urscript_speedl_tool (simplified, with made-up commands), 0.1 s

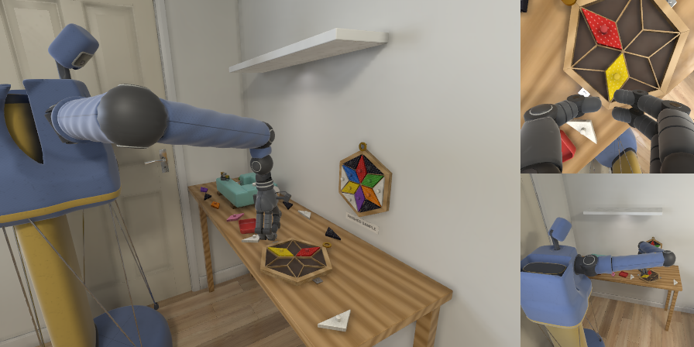R 23 468 855, 10 99 -2, -40 3 -91, 17, tips 0 -20 159, 15 19 160, -15 18 160. Base. Camera 1355, -1 27 96, 100 4 0

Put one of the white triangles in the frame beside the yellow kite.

speedl(in_tool([-0.201, -0.080, -0.034, 0.08, -0.02, 1.18]), a=5)
rq_move(227)
set_thumb([0.000, 0.000, 0.000])
set_index([0.000, 0.000, 0.000])
set_middle([0.000, 0.000, 0.000])
set_base([0.000, 0.000, 0.00])
